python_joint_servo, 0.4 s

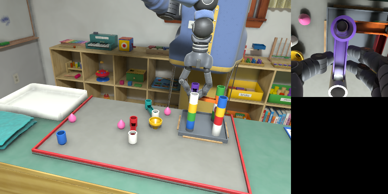R joints 112 13 -107 126 -68 11 99, 528 72 174, 0 1 -100, -22 98 1, 18, tips 0 -20 175, 15 21 177, -15 21 177. Torso joints 632. Base. Camera 1354 229 548, -81 -38 -44, -44 90 3
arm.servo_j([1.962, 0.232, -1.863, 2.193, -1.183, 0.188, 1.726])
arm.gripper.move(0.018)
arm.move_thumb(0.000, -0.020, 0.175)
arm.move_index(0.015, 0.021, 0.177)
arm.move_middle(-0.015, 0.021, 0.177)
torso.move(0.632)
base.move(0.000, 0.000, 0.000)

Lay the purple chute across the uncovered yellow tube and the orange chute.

arm.servo_j([1.964, 0.233, -1.859, 2.195, -1.187, 0.192, 1.728])
arm.gripper.move(0.027)
arm.move_thumb(0.000, -0.024, 0.176)
arm.move_index(0.015, 0.027, 0.177)
arm.move_middle(-0.015, 0.026, 0.177)
